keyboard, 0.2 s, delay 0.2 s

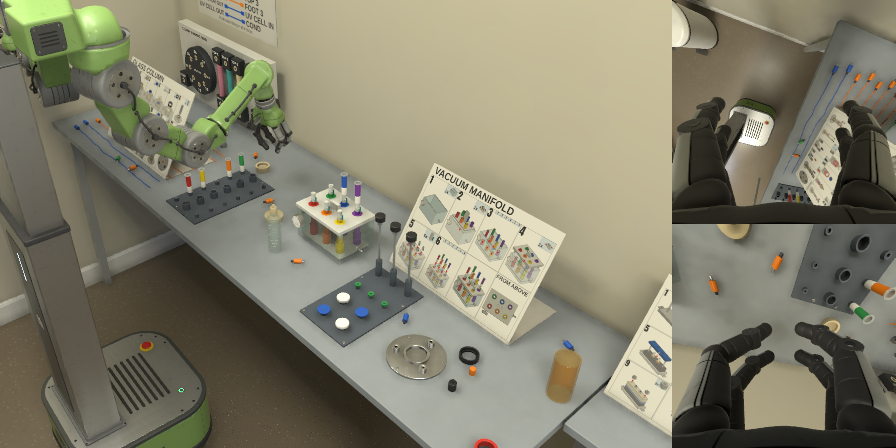R -187 1028 1887, 12 98 17, -85 1 53, 25, tips 19 -21 146, 18 20 147, -18 20 147, -18 -20 146. L -1028 919 2169, 0 100 -1, 54 0 84, 126, tips 18 74 147, 18 -74 147, -18 -74 147, -18 74 147. Base. Camera 1204, 0 58 82, 100 0 0

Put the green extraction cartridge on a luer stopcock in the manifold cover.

R> a32 f14 w33
